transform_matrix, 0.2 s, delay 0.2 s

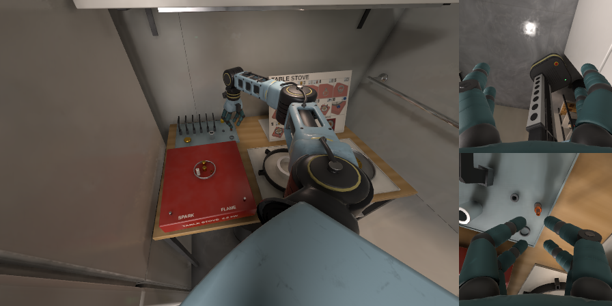R 502 -561 922, -1 1 -100, -33 -94 -1, 22, tips 18 -19 131, 19 19 131, -19 19 131, -19 -19 131. L 157 458 1133, -5 7 -100, 83 -55 -8, 112, tips 19 66 131, 19 -66 131, -19 -66 131, -19 66 131. Base. Head -50 47. Camera 103 -62 1395, 44 -52 -74, -76 -64 0
right matrix: 0.944 -0.331 -0.007 0.502 -0.331 -0.944 0.011 -0.561 -0.010 -0.008 -1.000 0.922; gripper: 0.022; thumb: 0.018 -0.019 0.131; index: 0.019 0.019 0.131; middle: -0.019 0.019 0.131; ring: -0.019 -0.019 0.131
left matrix: 0.553 0.832 -0.045 0.157 0.833 -0.550 0.069 0.458 0.032 -0.076 -0.997 1.133; gripper: 0.112; thumb: 0.019 0.066 0.131; index: 0.019 -0.066 0.131; middle: -0.019 -0.066 0.131; ring: -0.019 0.066 0.131
base: 0.000 0.000 0.000
head: -0.870 0.827

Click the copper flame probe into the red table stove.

right matrix: 0.941 -0.339 -0.002 0.504 -0.340 -0.941 -0.002 -0.567 -0.001 0.002 -1.000 0.918; middle: -0.019 0.019 0.130
left matrix: 0.553 0.832 -0.044 0.156 0.833 -0.550 0.068 0.459 0.032 -0.074 -0.997 1.133
